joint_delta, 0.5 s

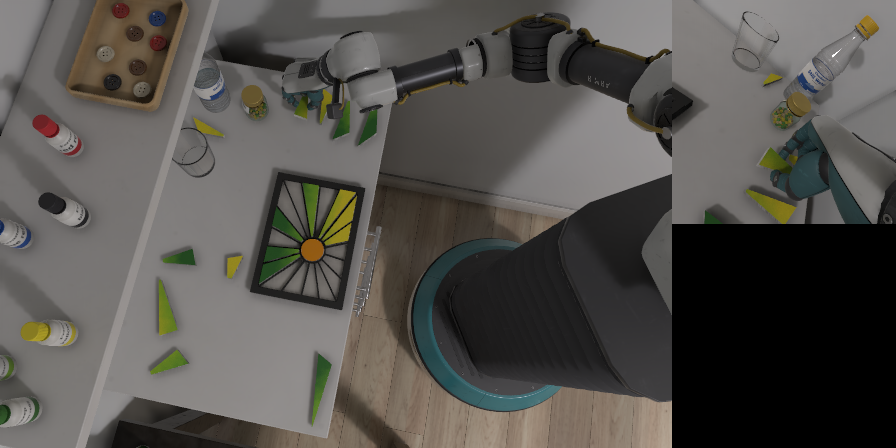R joints -1 51 85 30 -52 35, 431 -588 41, 2 -1 -100, 86 -51 2, 7, tips 16 31 124, 16 62 125, 7 45 63, -10 43 56, -22 42 51. Torso joints 438. Base. Camera 529 -74 1038, -8 -23 -97, -94 33 -1

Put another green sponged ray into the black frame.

R548352624370361512493t500504499i500496499m500500501r500499502l500500502 B500500500
